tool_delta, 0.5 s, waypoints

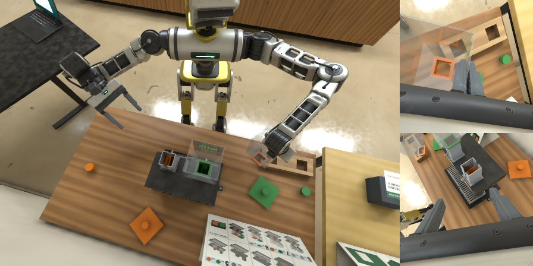R -250 555 294, 56 71 -43, -61 0 -79, 78. L 323 713 216, 41 90 13, 64 -19 -75, 3. Base. Camera 933, 0 92 39, 100 1 0

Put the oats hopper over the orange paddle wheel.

R500500500500500500500 L454364434542497441497 B500500500
